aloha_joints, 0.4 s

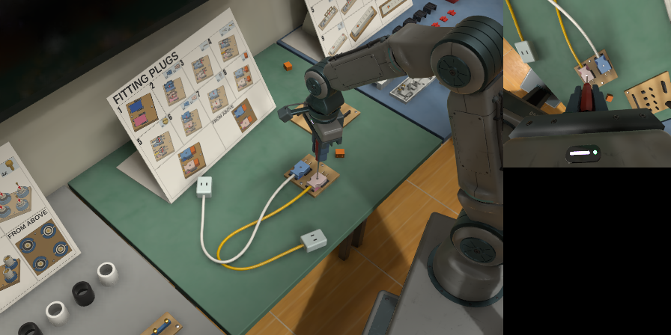R joints 6 14 -12 121 4 46 -66, 447 -115 882, 0 0 -100, 72 -70 0, 20. Torso joints 412. Base. Camera 147 788 1932, 30 -57 -76, -90 -44 -2
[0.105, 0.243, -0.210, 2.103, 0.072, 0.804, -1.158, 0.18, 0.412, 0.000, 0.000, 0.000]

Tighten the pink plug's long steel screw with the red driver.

[0.138, 0.242, -0.170, 2.115, 0.059, 0.791, -1.378, 0.13, 0.412, 0.000, 0.000, 0.000]
